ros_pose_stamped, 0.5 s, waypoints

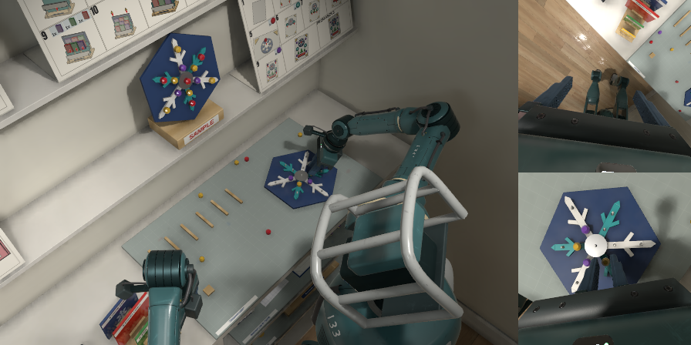R 275 -610 52, 38 7 -92, 21 -98 1, 21. L 401 115 388, 0 0 -100, 0 -100 0, 110. Base. Camera 139 481 1354, 18 -61 -77, -96 -27 -1
right_pose: {position: {x: 0.2749, y: -0.6101, z: 0.0522}, orientation: {x: -0.975, y: -0.102, z: -0.195, w: 0.016}}
right_gripper: {position: 0.0211}
left_pose: {position: {x: 0.4008, y: 0.1150, z: 0.3883}, orientation: {x: 1.000, y: 0.001, z: 0.000, w: 0.000}}
left_gripper: {position: 0.1100}
base: {forward: 0.0000, left: 0.0000, turn_left: 0.000}

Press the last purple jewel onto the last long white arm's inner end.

right_pose: {position: {x: 0.3792, y: -0.4402, z: 0.0619}, orientation: {x: -0.962, y: -0.209, z: -0.172, w: 0.033}}
right_gripper: {position: 0.0321}
left_pose: {position: {x: 0.4008, y: 0.1149, z: 0.3883}, orientation: {x: 1.000, y: 0.001, z: 0.000, w: 0.000}}
